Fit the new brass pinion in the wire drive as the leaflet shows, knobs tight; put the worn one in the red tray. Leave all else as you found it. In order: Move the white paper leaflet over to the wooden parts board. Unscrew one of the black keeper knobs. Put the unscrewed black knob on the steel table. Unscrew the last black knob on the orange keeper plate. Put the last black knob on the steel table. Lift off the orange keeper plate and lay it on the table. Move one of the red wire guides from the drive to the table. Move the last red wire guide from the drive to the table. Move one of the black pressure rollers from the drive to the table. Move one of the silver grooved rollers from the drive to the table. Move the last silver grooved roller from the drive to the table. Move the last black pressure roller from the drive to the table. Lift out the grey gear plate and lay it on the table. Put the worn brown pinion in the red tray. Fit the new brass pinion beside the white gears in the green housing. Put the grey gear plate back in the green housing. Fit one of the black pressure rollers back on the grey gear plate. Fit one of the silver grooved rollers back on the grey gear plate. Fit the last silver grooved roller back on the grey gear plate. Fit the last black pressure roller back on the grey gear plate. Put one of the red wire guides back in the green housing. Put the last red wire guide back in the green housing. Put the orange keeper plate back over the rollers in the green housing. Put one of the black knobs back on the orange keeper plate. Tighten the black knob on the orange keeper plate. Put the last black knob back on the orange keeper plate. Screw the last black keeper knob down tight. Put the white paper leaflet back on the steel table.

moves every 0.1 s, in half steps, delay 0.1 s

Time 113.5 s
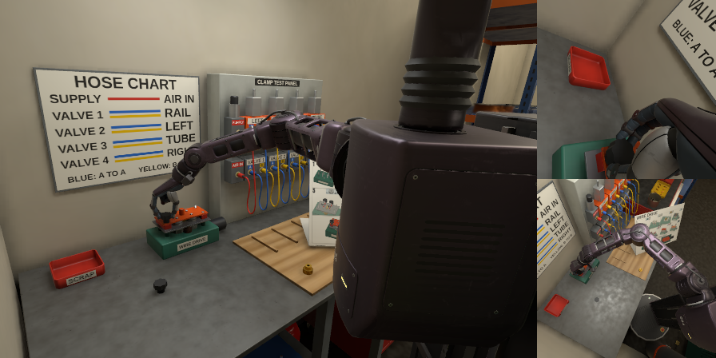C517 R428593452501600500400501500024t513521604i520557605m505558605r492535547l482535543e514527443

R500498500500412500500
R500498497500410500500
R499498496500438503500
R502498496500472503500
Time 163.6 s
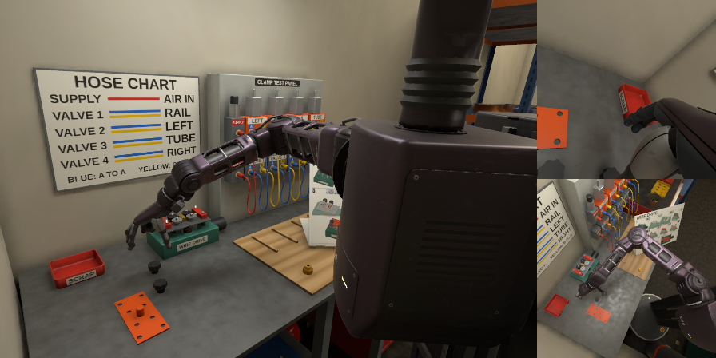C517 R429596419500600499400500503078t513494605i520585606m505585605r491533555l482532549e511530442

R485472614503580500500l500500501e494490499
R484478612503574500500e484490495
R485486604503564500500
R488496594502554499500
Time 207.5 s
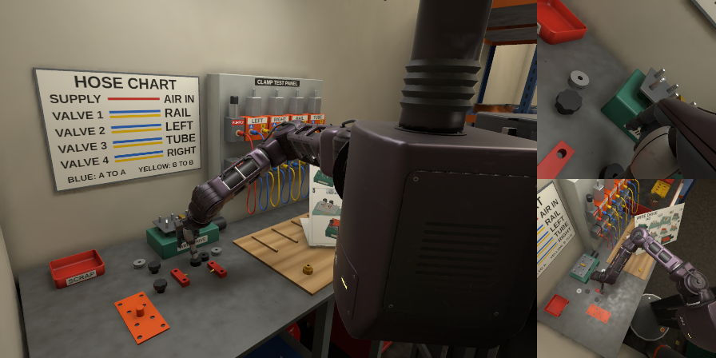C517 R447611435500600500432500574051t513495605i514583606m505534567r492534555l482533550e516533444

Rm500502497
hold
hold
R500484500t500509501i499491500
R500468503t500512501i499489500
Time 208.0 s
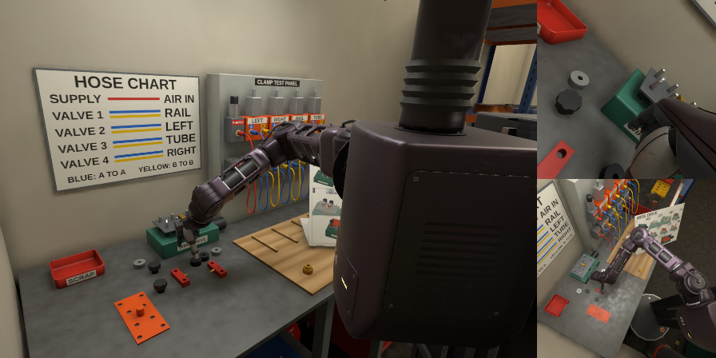C517 R447611435500600500432500574059t512490603i513585605m505537563r492534555l482533550e516533444

R497448512t500515501i500489500
R491436524t500512500i500491499
R482430546500502500500t500512500
R476432565t500506500i500495500
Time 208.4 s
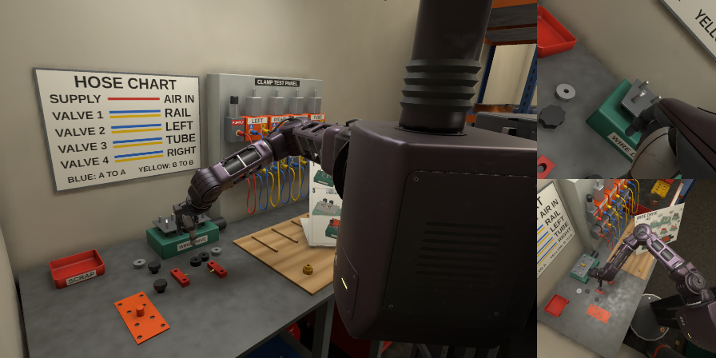C517 R446600439500600500432500574036t512506605i512571605m505537563r492534555l482533550e520530445

R471446581t500504500i500495500
R467464587t500503500
R468482584501502502500t500499500i500498500
R472498576t501505500i501494500m500500499r500500499l501500500
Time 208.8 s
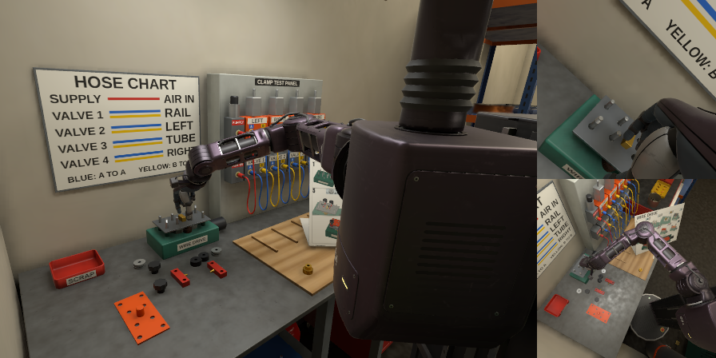C517 R440591455501600500433501574027t512512604i512566605m505537563r492534555l482533550e521528446

R479512558t500502500i500499500r501500500
R484522542t500504500i500496500r500500499
R493532520t500499500i500502500r500500501e476502495
R498538507t500499500m500500501e481504494
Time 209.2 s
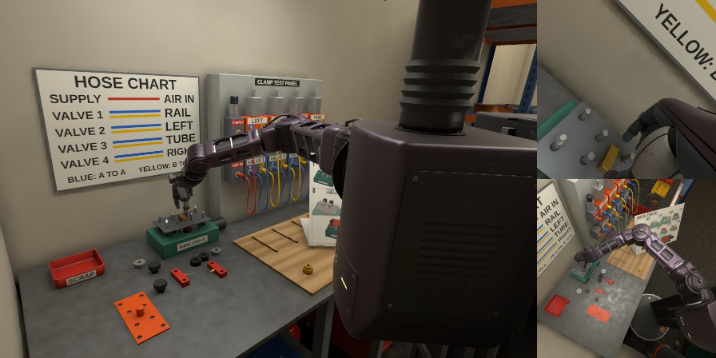C517 R436594467500600500434500575023t513514605i513563605m505537562r492534555l482533550e517529444

R502532499t500499500
R502524496
R503512498
R502504499500500500500
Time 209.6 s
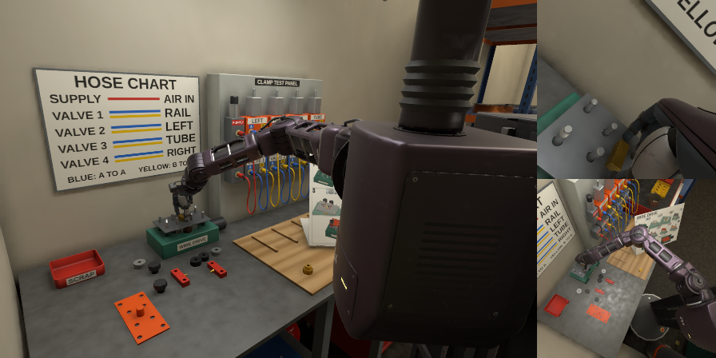C517 R435600467500600500434500575025t513513605i513565605m505537563r492534556l482533550e514530444

hold
R500498497
hold
Rt500505500i500496500
R500498497
Rt500505500i500496500
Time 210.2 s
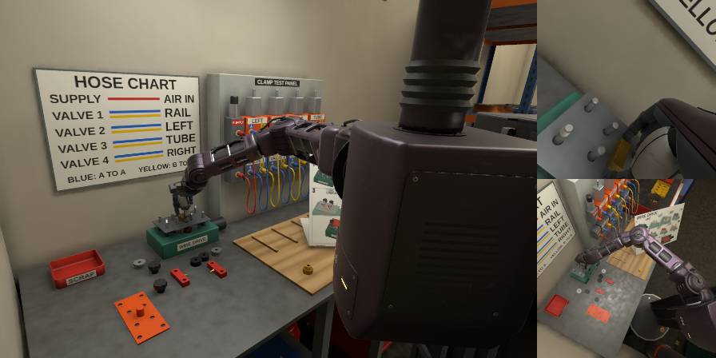C517 R435600467500600500434500575024t513514605i513564605m505537563r492534556l482533550e514530443

Rt500505500i500496500
Rt500505500i500496500
Rt500499500i500496500
Rt500501500i500499500
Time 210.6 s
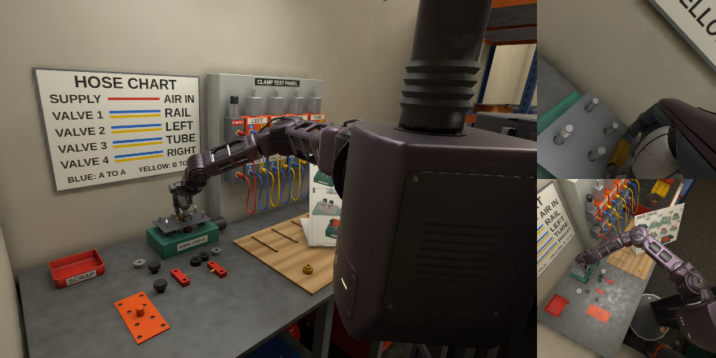C517 R435600467500600500434500575016t513519605i513560605m505537563r492534556l482533550e514530443

Rt500506499i500495499m500500499r500500499
Rt501511498i501491498m500500497r500500497l500500498
hold
R500494497t501510498i501491498m500500497
R500484497m500500497r500500498l501500498
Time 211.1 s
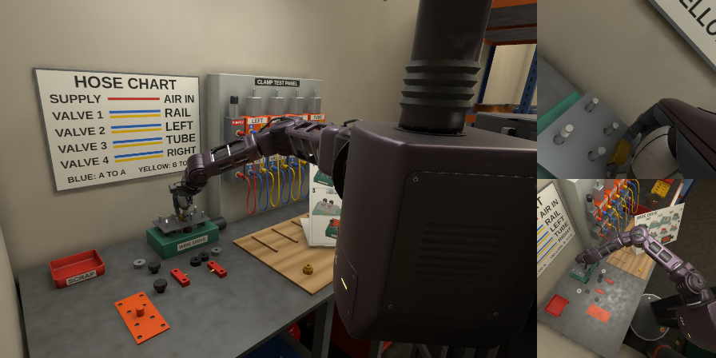C517 R435600467500600500434500575015t513520605i513559605m505537560r492534553l482533548e514530443

R500476497r500500498
R502472499m500500497r500500498l501501498
R502472499
R500472497m500500497r500500498l500500498
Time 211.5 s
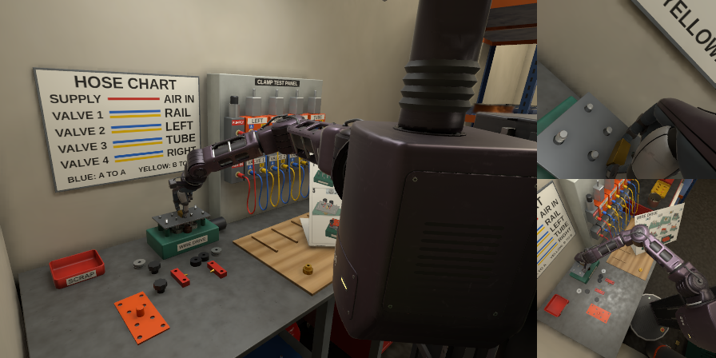C517 R435596467500600500434500575015t513520605i513558605m505537557r492534551l483533546e515529444

R500472497
R500472497
R501472494m500501498r500501498l500501499
R500470493
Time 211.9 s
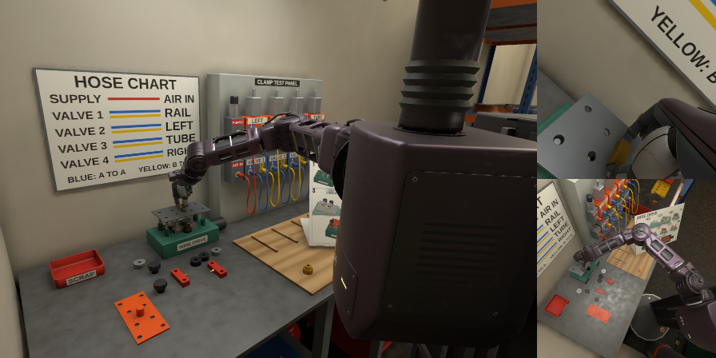C517 R435591467500600500434500575015t513520605i513558605m505537554r492533550l482533544e516528444

R492472479
R482478459
R468486434r499501499l500501499
R457492415
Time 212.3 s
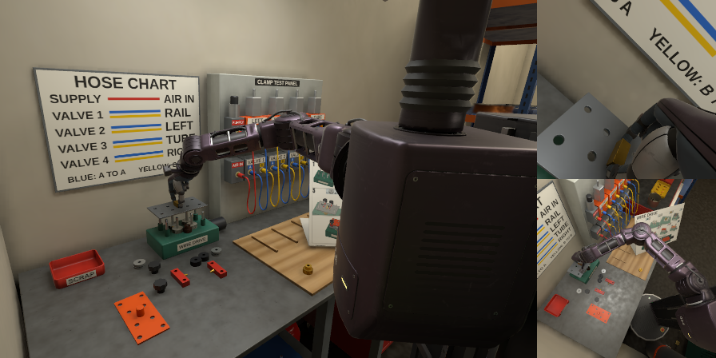C517 R433587462500600500434500575015t513520605i513558605m505538553r492534548l482534544e516527444

R450496400
R447498392e437494472
R448500389e430492463
R448504389500498500500e429496461
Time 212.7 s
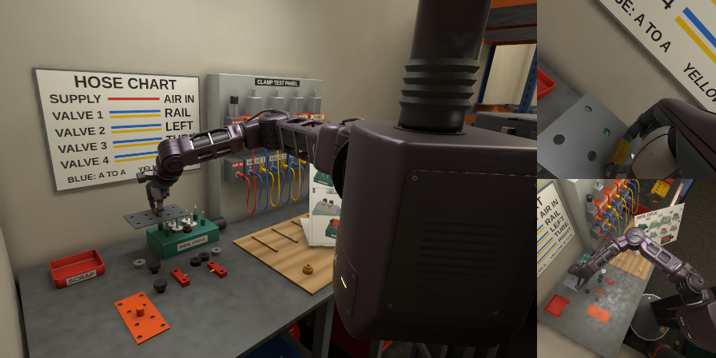C517 R424586445500600500434500575015t513520605i513558605m505538553r491535548l482535543e506526440

R448516394e427506455
R450530395e425514446
R453544400e427524442
R454552405e435528439
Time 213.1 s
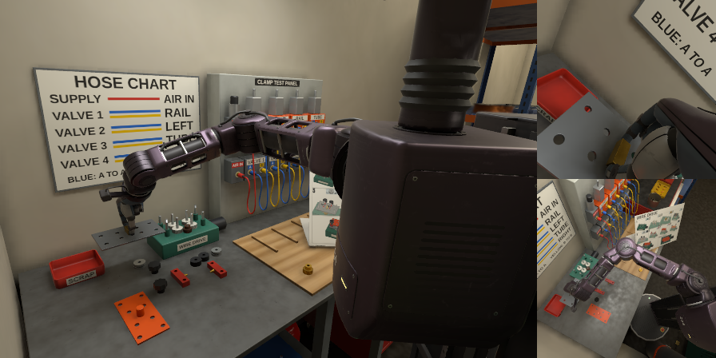C517 R413591422500600500433500574015t513520605i513558605m505538553r491535547l482535543e491527431

R458560414e441536437
R466568428e449540438
R478574447500498500500e465544449
R490570470e477542462
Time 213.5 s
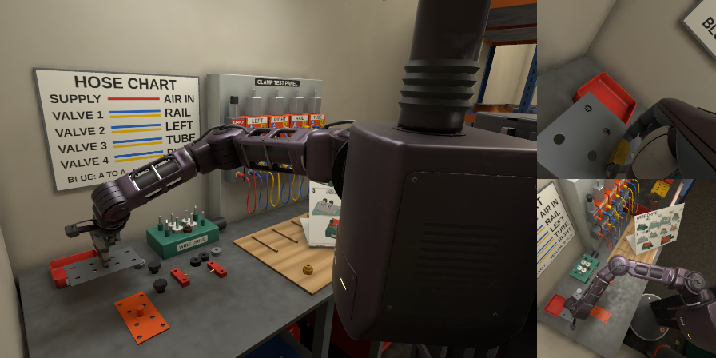C517 R405604406501600500433500574015t513520605i513558605m505538553r491535547l482535543e479534418

R498562487
R502548496
R503534498
R502522499
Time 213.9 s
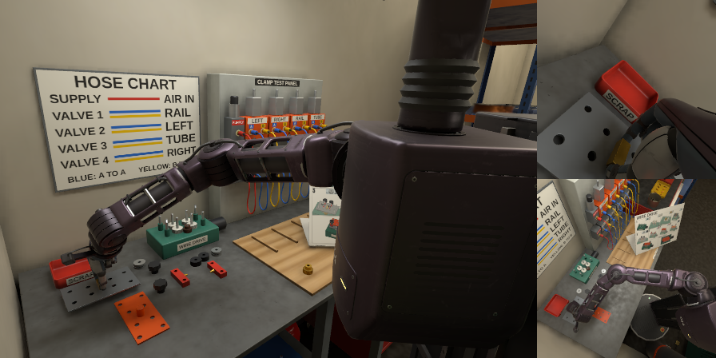C517 R404616404501600500433501574015t513520605i513558605m505538553r491535547l482535543e475541412

R502514499
hold
hold
hold
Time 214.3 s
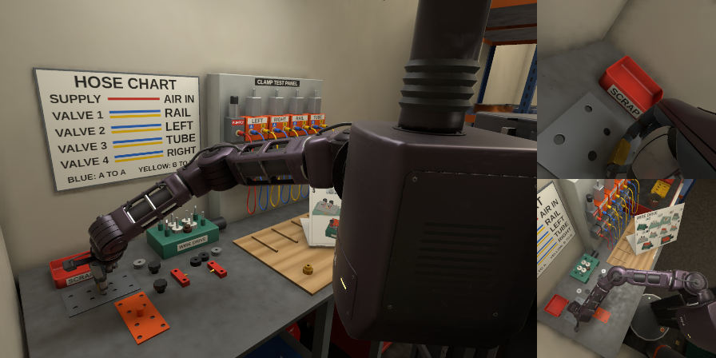C517 R404619404500600500433500574015t513520605i513558605m505538553r491535547l482535543e475544411

Rt500505499i500495499
R500500497500498500500t499500500i500500501
Rt500498500i500502500
R502498499t500496500i500504500
R502486499t500494500i500506500m500499502r500500501l500500501
R502474499t500495500i500505500m500500505r500500503l500499503
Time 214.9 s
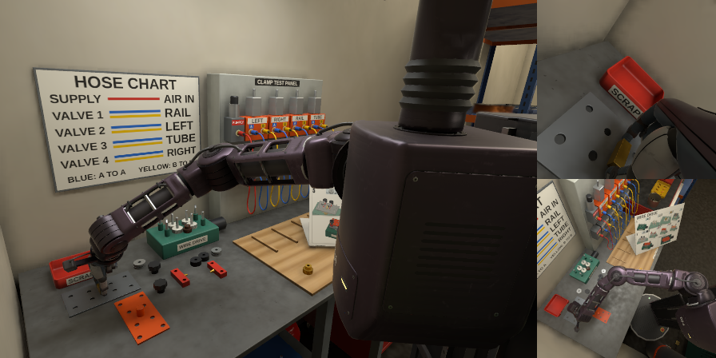C517 R404619404501600500432501573019t512517605i513561605m505538553r491535548l482535543e475544411

R503478498i500502500m500500505r500499503
Rm500500505r500499506l501498504
R502496499t501500500m500500504l500500503
Rm500499504
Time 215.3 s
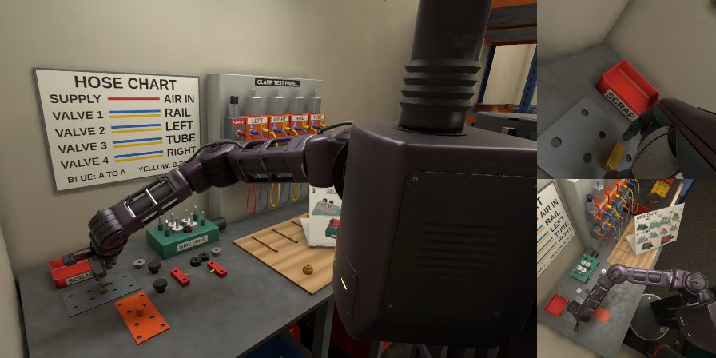C517 R404616404500600500432501573025t512513605i513565606m505537559r491534552l482533547e476542412

Rr500500502l500500501
R503490498501496502500t500503500i500497500l501499502
R504476499503490500500t500508499i500493499m500500499r500500499l501499501
R509456508507482500500t500502500i500498500m500500501r500500501l500499501
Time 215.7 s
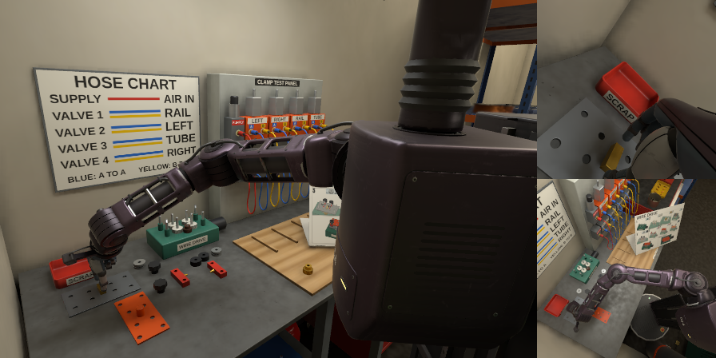C517 R404614404500600500431500572023t513515605i513563606m505536562r491534555l482533549e476542413

R517440520510470500500t500507499i500494499m500500499r500500499e526454545
R530436540513460500500t500501500i500499500m500500501r500500501l500500501
R544446559516450498500t500506499i500494499m500500499r500500499l501500499
R553456571518444497500t500499500i500501500m500500501r500500501l501500500
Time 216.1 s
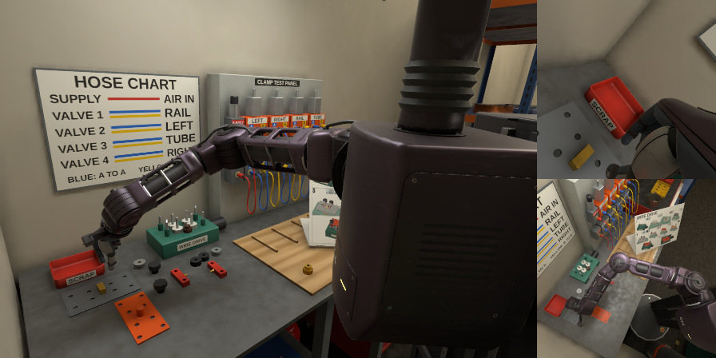C517 R408604410499600508417495555014t513520604i513559605m505536561r491534555l482533550e481534421

R554462572519440498500
R554466569517440500500l500500501
R554466569519440498500
R555468571519440498500
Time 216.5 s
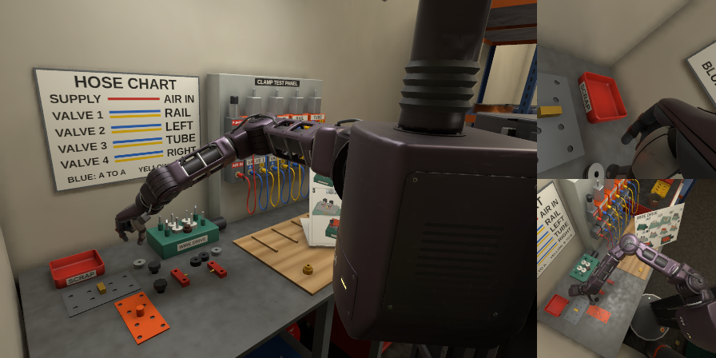C517 R418596425495598519402491517015t513520604i513560605m505536562r491534556l482533550e498528436

R554472572519440498500
R554478572519442498500
R551486569517446500500
R550492567516450498500
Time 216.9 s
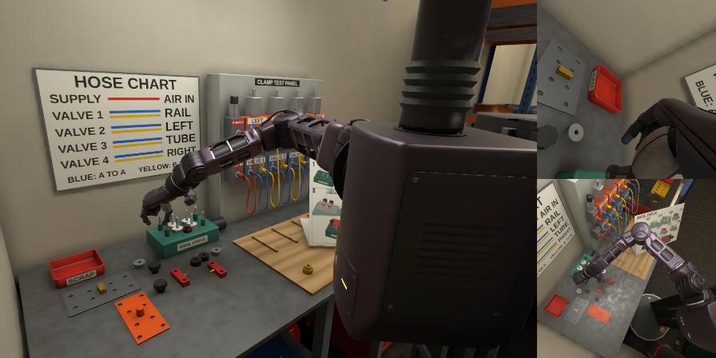C517 R428591439486595528403493476016t513519604i513560605m505536562r491534556l482533550e515526444

R549496569514454499500
R549498569514456499500
R545506564513460500500
R538516551510468500500
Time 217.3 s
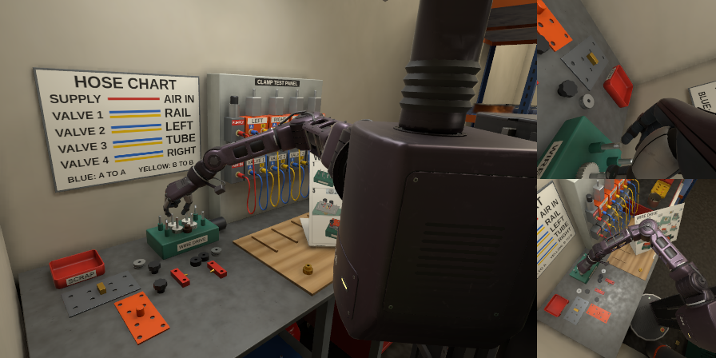C517 R437591454477592531415497447016t513519604i513560605m505536562r491534556l482533550e527527447

R524528532507478500500
R512538513504486499500
R504544502
R502544499
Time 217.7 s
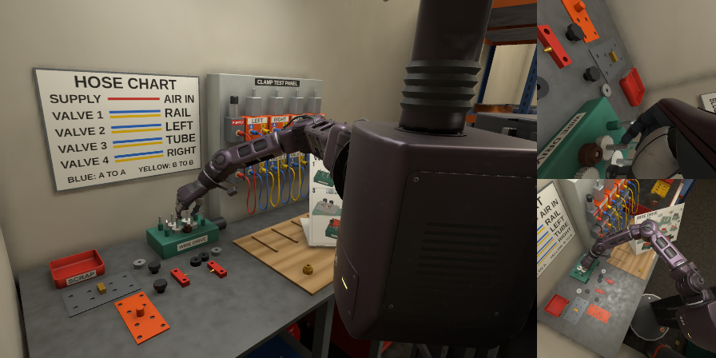C517 R441597460473591531423499436016t513519604i513560605m505536562r491534556l482533550e528529447

R500538497
R500528497
R502516496
hold
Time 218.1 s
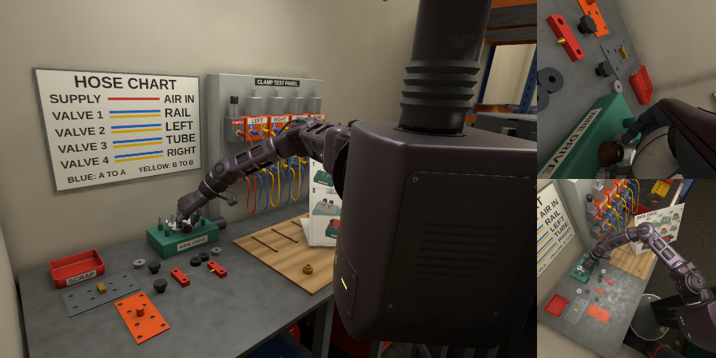C517 R441604460473591531424499436016t513519604i513560605m505536562r491534556l482533550e525531446

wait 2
Rt500503501i500499501
Rt500504500i500497500
R498500497t500505500
Rt500505500i500495500
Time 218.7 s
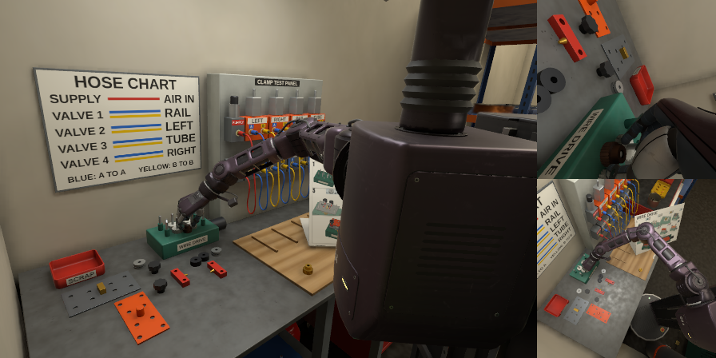C517 R442604460473591531424499436014t513521605i513559605m505536562r491534556l482533550e525531446

Rt500504500
Ri500497500
Rt500502499i500499499
Rt500506498i500495498m500501499r500500498l500500499
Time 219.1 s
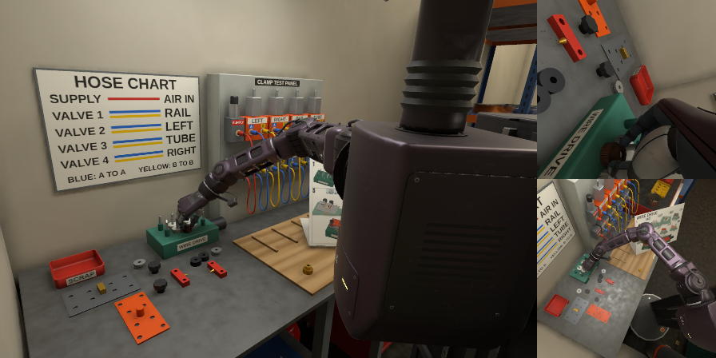C517 R441604460473591531424499436008t513524605i513555605m505536562r491534556l482533550e525531446

R499498498t500507498i500494499m500500497l501500498
R499488498r500500497
R499474496t501505499i501497500m500500497l501500498
R499464496t500503499i500498499m500500497r500500498l500500498
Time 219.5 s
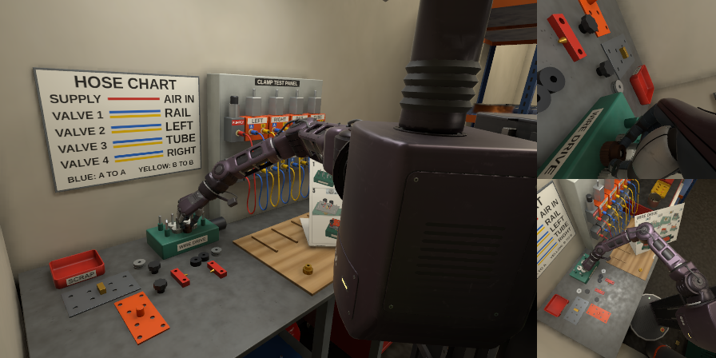C517 R441604460473591531424499436006t513526604i513553605m505536560r492534554l483533549e525531446

R500460497r500500498
R500458497m500500498r500501498l500501499
R499456496501500502500t500504499l500501499
R490454490502502503500
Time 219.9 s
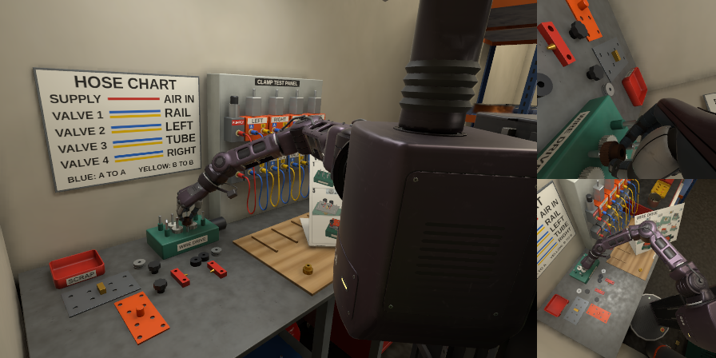C517 R441597460473591531424499436006t513526604i513553605m505536557r492534551l482533547e528529447

R477454480502504506500
R454464465502508509500i501496499
R431480451501510512500t500505499i501495499
R413494440504514515500t500506499i501494499r500501499l500500499
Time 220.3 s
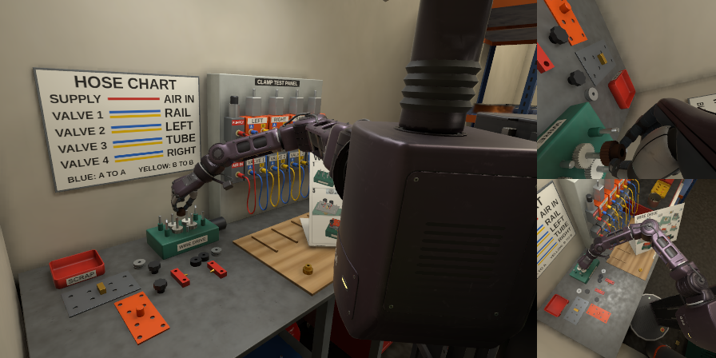C517 R436589457470590533422497438006t513526604i513553605m505536556r492534551l482534546e528528447

R407502435503516518500m500501499r500501498
R408506434503514518500m500501498
R415514436502512519500t501507498i501493498l500501499
R416522438503514520500r500500499
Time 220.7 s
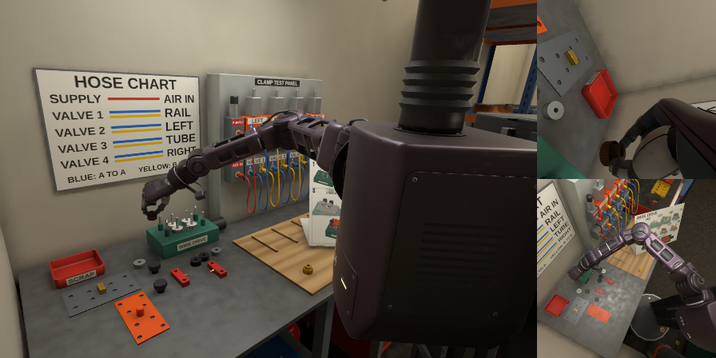C517 R419589445465586538417490446006t513526604i513553605m505537555r492535549l482534545e514526443

R413530437503516520500
R408534436504518522500
R408534436506518521500
R412534438504516519500
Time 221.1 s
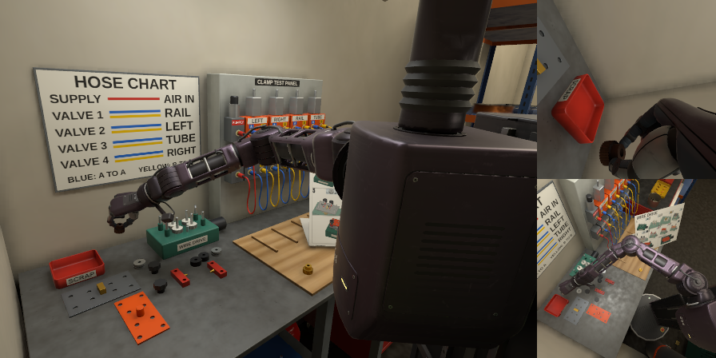C517 R401594433458580543414479454006t513527604i513553605m505537555r492535549l482535544e500538436

R421534444503514518500
R437538455502510513500
R457544469503508510500
R477542482503506508500
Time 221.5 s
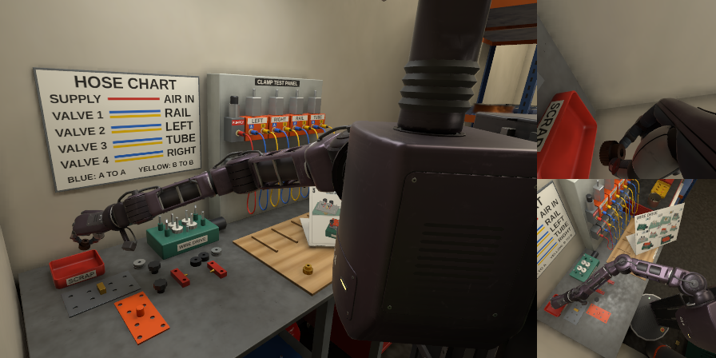C517 R384600422453574548413470461006t513527604i513553605m505537554r492535549l482535544e487552422

R491534492
R499522498
R502510499501502502500
hold
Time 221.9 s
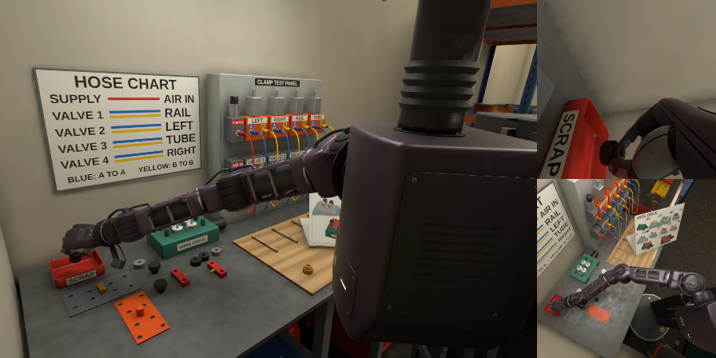C517 R381607420452573550413468463006t513527604i513553605m505537554r492535549l482535544e484559415

hold
hold
R503512498
R503524498
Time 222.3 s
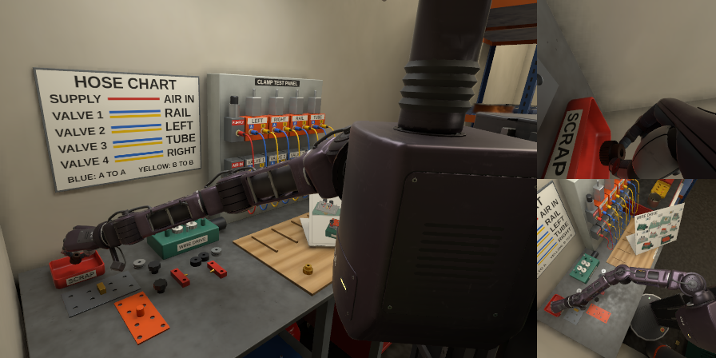C517 R381608420452572550413468464006t513527604i513553605m505537554r492535549l482535544e484559415

R502530499
R502526499
R502520499
R503516498
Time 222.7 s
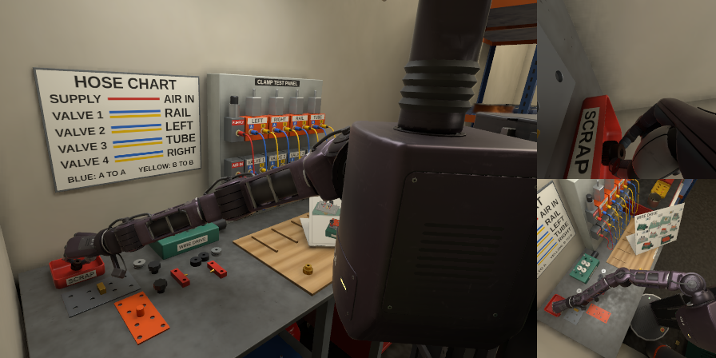C517 R381613420452572550413468464006t513527604i513553605m505537554r492535549l482535544e484563411

hold
hold
hold
R502498499500498500500t500503499i500496499
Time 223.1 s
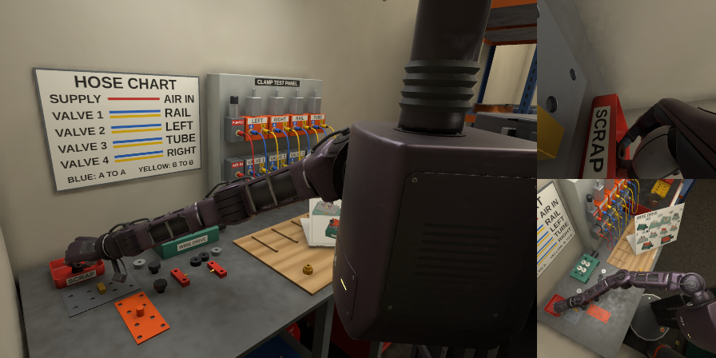C517 R381616420452572550413468464006t513527604i513553605m505537554r492535549l482535544e484564409

Rt499500500i500499500
R502498499500498500500t500498500i500502500
R502494499t500496500i500504500
R502480499t501491500i500509500m500500502r500500502l500500501
